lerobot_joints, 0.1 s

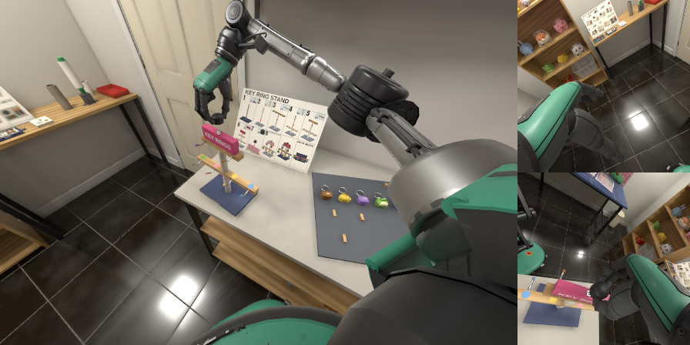R joints 92 29 -70 57 114 -95 -69, 553 -122 1140, 0 0 -100, -22 98 0, 23, tips 15 27 124, 23 66 125, 6 63 125, -10 43 56, -22 42 51. L joints 81 132 -40 126 108 -82 41, 252 463 1276, 11 -17 -98, -82 -57 1, 96, tips 15 12 123, 21 -106 124, 4 -106 125, -13 -107 122, -28 -104 102. Torso joints 321. Base. Head -25 43. Camera 98 -35 1379, 63 -31 -71, -42 -91 2
{"right_j1.pos": 92.4, "right_j2.pos": 28.7, "right_j3.pos": -70.1, "right_j4.pos": 57.2, "right_j5.pos": 114.3, "right_j6.pos": -94.7, "right_j7.pos": -69.2, "right_grip.pos": 24, "right_thumb_x.pos": 15.3, "right_thumb_y.pos": 26.8, "right_thumb_z.pos": 124.2, "right_index_x.pos": 23.3, "right_index_y.pos": 66.2, "right_index_z.pos": 125.1, "right_middle_x.pos": 6.0, "right_middle_y.pos": 62.9, "right_middle_z.pos": 125.4, "right_ring_x.pos": -10.0, "right_ring_y.pos": 43.1, "right_ring_z.pos": 55.8, "right_little_x.pos": -21.8, "right_little_y.pos": 41.6, "right_little_z.pos": 50.7, "left_j1.pos": 81.3, "left_j2.pos": 132.5, "left_j3.pos": -39.8, "left_j4.pos": 125.8, "left_j5.pos": 108.4, "left_j6.pos": -81.7, "left_j7.pos": 41.3, "left_grip.pos": 100, "left_thumb_x.pos": 15.0, "left_thumb_y.pos": 12.0, "left_thumb_z.pos": 123.1, "left_index_x.pos": 21.1, "left_index_y.pos": -105.7, "left_index_z.pos": 124.2, "left_middle_x.pos": 4.0, "left_middle_y.pos": -106.2, "left_middle_z.pos": 125.3, "left_ring_x.pos": -12.6, "left_ring_y.pos": -106.9, "left_ring_z.pos": 121.5, "left_little_x.pos": -28.1, "left_little_y.pos": -104.4, "left_little_z.pos": 102.2, "t1.pos": 320.9, "forward.pos": 0.0, "left.pos": 0.0, "turn_left.pos": 0.0, "pan.pos": -24.9, "tilt.pos": 42.8}

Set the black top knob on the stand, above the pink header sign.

{"right_j1.pos": 92.0, "right_j2.pos": 29.1, "right_j3.pos": -70.0, "right_j4.pos": 57.7, "right_j5.pos": 114.3, "right_j6.pos": -94.2, "right_j7.pos": -69.2, "right_grip.pos": 9, "right_thumb_x.pos": 16.1, "right_thumb_y.pos": 37.6, "right_thumb_z.pos": 121.1, "right_index_x.pos": 22.5, "right_index_y.pos": 61.4, "right_index_z.pos": 123.9, "right_middle_x.pos": 6.0, "right_middle_y.pos": 57.2, "right_middle_z.pos": 123.1, "right_ring_x.pos": -10.1, "right_ring_y.pos": 43.4, "right_ring_z.pos": 55.6, "right_little_x.pos": -21.2, "right_little_y.pos": 41.2, "right_little_z.pos": 51.0, "left_j1.pos": 81.3, "left_j2.pos": 132.5, "left_j3.pos": -39.9, "left_j4.pos": 125.8, "left_j5.pos": 108.4, "left_j6.pos": -81.6, "left_j7.pos": 41.3, "left_grip.pos": 100, "left_thumb_x.pos": 15.0, "left_thumb_y.pos": 12.0, "left_thumb_z.pos": 123.1, "left_index_x.pos": 21.1, "left_index_y.pos": -105.7, "left_index_z.pos": 124.2, "left_middle_x.pos": 4.0, "left_middle_y.pos": -106.2, "left_middle_z.pos": 125.3, "left_ring_x.pos": -12.6, "left_ring_y.pos": -106.9, "left_ring_z.pos": 121.5, "left_little_x.pos": -28.1, "left_little_y.pos": -104.4, "left_little_z.pos": 102.2, "t1.pos": 320.9, "forward.pos": 0.0, "left.pos": 0.0, "turn_left.pos": 0.0, "pan.pos": -25.0, "tilt.pos": 42.7}
